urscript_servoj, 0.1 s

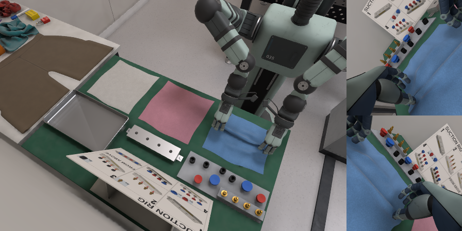R joints 128 21 54 120 58 15 4, 487 -96 43, -1 0 -100, 100 0 -1, 25, tips 9 22 107, 22 58 104, 3 60 106, -11 58 104. L joints 147 -5 26 121 23 9 17, 490 87 44, 1 1 -100, -100 0 -1, 26, tips 9 -21 107, 23 -58 104, 2 -60 107, -11 -57 103. Torso joints 620. Base. Camera 950 -58 802, -45 -27 -85, -50 87 -1
servoj([2.2417, 0.3639, 0.9476, 2.0935, 1.0057, 0.2638, 0.0705]) # right
rq_move(177) # right
set_thumb([0.009, 0.022, 0.107]) # right
set_index([0.022, 0.058, 0.104]) # right
set_middle([0.003, 0.060, 0.106]) # right
set_ring([-0.011, 0.058, 0.104]) # right
servoj([2.5721, -0.0854, 0.4475, 2.1141, 0.4029, 0.1583, 0.3007]) # left
rq_move(174) # left
set_thumb([0.009, -0.021, 0.107]) # left
set_index([0.023, -0.058, 0.104]) # left
set_middle([0.002, -0.060, 0.107]) # left
set_ring([-0.011, -0.057, 0.103]) # left
set_torso([0.620])
set_base([0.000, 0.000, 0.0000])

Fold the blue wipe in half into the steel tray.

servoj([2.2425, 0.3613, 0.9488, 2.0942, 1.0072, 0.2632, 0.0737]) # right
rq_move(106) # right
set_thumb([0.010, 0.009, 0.106]) # right
set_index([0.020, 0.069, 0.104]) # right
set_middle([0.003, 0.069, 0.106]) # right
set_ring([-0.010, 0.070, 0.102]) # right
servoj([2.5738, -0.0878, 0.4504, 2.1160, 0.4049, 0.1576, 0.3048]) # left
rq_move(109) # left
set_thumb([0.010, -0.010, 0.106]) # left
set_index([0.022, -0.068, 0.104]) # left
set_middle([0.004, -0.069, 0.105]) # left
set_ring([-0.011, -0.069, 0.102]) # left
set_base([0.000, 0.000, -0.0001])
